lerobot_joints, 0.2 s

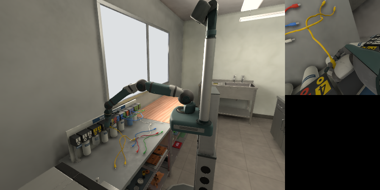R joints -7 69 57 43 -94, 729 47 168, 26 -57 -78, -4 80 -60, 4, tips 25 36 105, 18 64 107, 6 46 63. Torso joints 794. Base. Camera -1 1002 768, 36 -90 -25, -93 -37 -4
{"j1.pos": -7.0, "j2.pos": 69.5, "j3.pos": 56.7, "j4.pos": 43.1, "j5.pos": -93.9, "grip.pos": 4, "thumb_x.pos": 25.3, "thumb_y.pos": 35.8, "thumb_z.pos": 104.7, "index_x.pos": 17.9, "index_y.pos": 63.6, "index_z.pos": 107.4, "middle_x.pos": 6.3, "middle_y.pos": 45.6, "middle_z.pos": 62.7, "t1.pos": 793.5, "forward.pos": 0.0, "left.pos": 0.0, "turn_left.pos": 0.0}

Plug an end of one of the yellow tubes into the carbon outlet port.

{"j1.pos": -7.2, "j2.pos": 66.0, "j3.pos": 64.2, "j4.pos": 36.1, "j5.pos": -89.1, "grip.pos": 4, "thumb_x.pos": 25.5, "thumb_y.pos": 36.1, "thumb_z.pos": 104.2, "index_x.pos": 17.1, "index_y.pos": 63.5, "index_z.pos": 107.1, "middle_x.pos": 6.3, "middle_y.pos": 45.5, "middle_z.pos": 62.7, "t1.pos": 793.5, "forward.pos": 0.1, "left.pos": 0.0, "turn_left.pos": 0.0}
